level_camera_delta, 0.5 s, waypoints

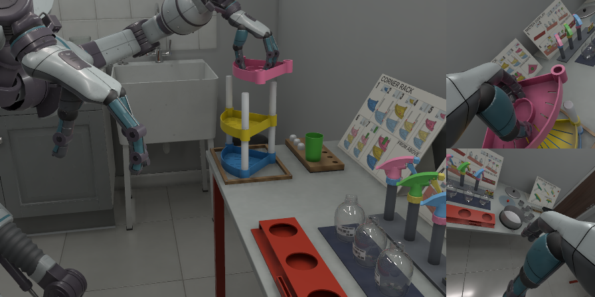R -195 266 694, 0 100 0, 94 0 -34, 119, tips 21 -14 152, 30 130 154, 6 130 155. L 94 285 1472, 2 100 -1, -98 3 20, 51, tips 22 -21 153, 34 -92 155, 9 -93 154. Base. Camera 624, 0 35 94, 100 1 0

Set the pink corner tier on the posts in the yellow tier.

R500500500500500500500t500500500 L458516530501500502485t503466492i498516497m500517495 B500500500
